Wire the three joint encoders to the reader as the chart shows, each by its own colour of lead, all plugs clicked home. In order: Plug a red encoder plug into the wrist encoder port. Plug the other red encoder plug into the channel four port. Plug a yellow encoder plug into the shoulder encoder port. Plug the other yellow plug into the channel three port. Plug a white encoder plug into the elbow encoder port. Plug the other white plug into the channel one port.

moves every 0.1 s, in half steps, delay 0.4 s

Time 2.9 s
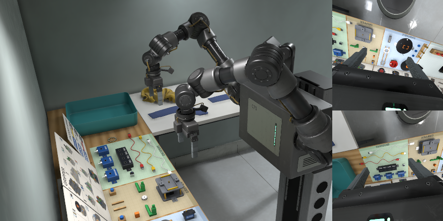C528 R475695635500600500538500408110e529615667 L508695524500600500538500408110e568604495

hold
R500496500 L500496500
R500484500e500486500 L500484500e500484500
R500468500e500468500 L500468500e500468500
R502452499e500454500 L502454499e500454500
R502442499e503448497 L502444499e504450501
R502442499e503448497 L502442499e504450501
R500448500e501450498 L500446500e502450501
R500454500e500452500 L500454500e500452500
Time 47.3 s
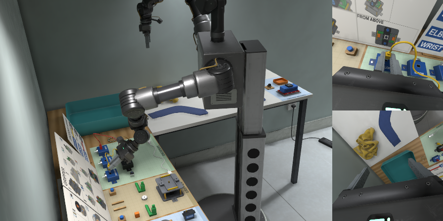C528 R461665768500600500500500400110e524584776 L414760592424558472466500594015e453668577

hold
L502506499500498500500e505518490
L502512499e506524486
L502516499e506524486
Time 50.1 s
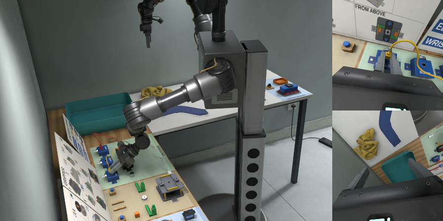C528 R462665768500600500500500400110e524584777 L414766592424558472465500594015e457679567

L500496500500500500500
hold
hold
hold
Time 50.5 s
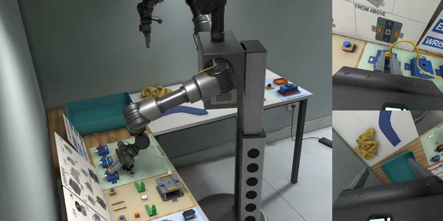C528 R461665768500600500500500400110e524584776 L414766592424558472465500594015e457679567

L502496499500500500515
hold
hold
L502498499
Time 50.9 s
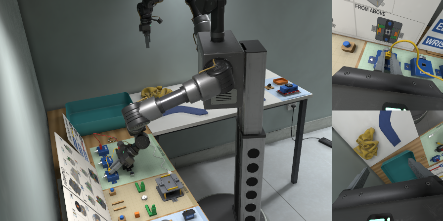C528 R461665768500600500500500400110e524584776 L414766592424559472465500594015e457679567

hold
L500502500
L505494503
L517480507501500496500
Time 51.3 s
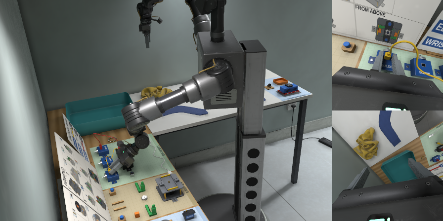C528 R461665768500600500500500400110e524584776 L414766592424559472465500594030e457679566

L526466511503500491500e496488493
L528458510507500483500e489460493
L526456509510498476500e483434491
L523458508511498467500e483412484
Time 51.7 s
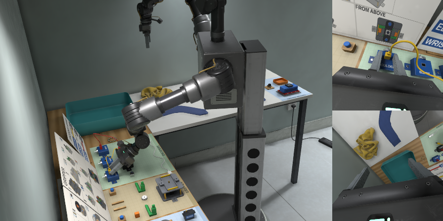C528 R461665768500600500500500400110e524584776 L414766592424559472465500594030e457679567

L527462513512496465497e485412486
L532466522514492464500e487416498
L543472531517488466500e491426513
L550480539515482466500e489434533
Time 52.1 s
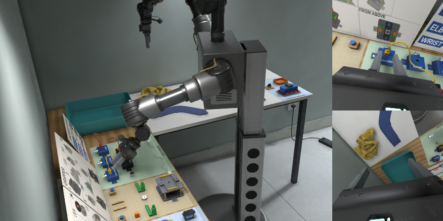C528 R461665768500600500500500400110e524584776 L419759594430567475465499594030e456673565

L554486548514476469500e489448547
Re500500500 L559492555512472471500e491458555
Re501500502 L555496557512470471500e494474548
L547500559512470471500e495492537
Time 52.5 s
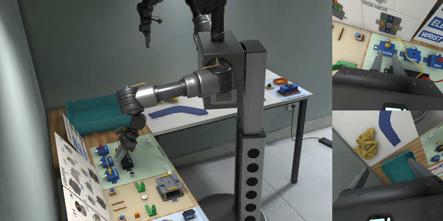C528 R461665768500600500500500400110e524584776 L425752597448583479461499592027e453658564

L531504560515470473500e497504530
L514508561515472473500
L496512562513472473500
L482510564513470473500
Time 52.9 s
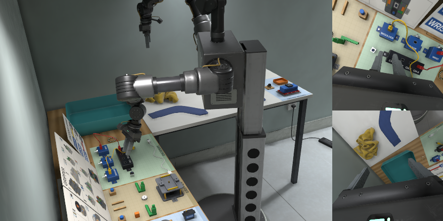C528 R461665768500600500500500400110e524584776 L435750606468592479446500584027e452650573

L474514566513470473500
L470516566513470473500
L470518567515472474500
L474518564513472475500
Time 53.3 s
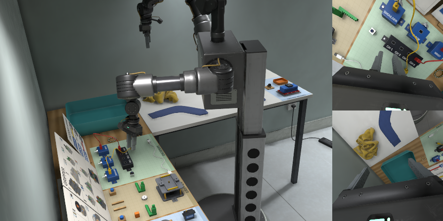C528 R461665768500600500500500400110e524584776 L439751618488598483432505573027e451651579

L479522563513472475500
L486526565513470475500
L494530562513470475500
L503536564511470474500e540550611
